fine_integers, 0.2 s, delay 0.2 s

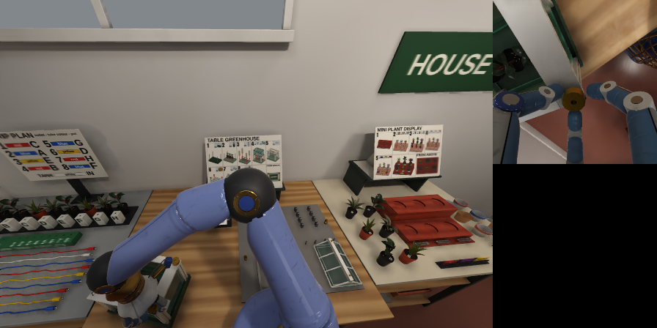R 199 403 182, 0 0 -100, -93 -36 0, 31, tips 0 -24 146, 21 12 146, -20 12 147. Base. Camera 27 143 805, 81 -8 -58, -9 -100 0
19950,40348,18231,-25859,17763,-26,3145,0,-2363,14643,2116,1167,14624,-2021,1178,14666,0,0,0

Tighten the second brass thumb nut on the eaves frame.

19978,40370,18200,-31006,4961,6,3117,0,-2370,14641,2125,1172,14619,-2024,1184,14660,6,13,2
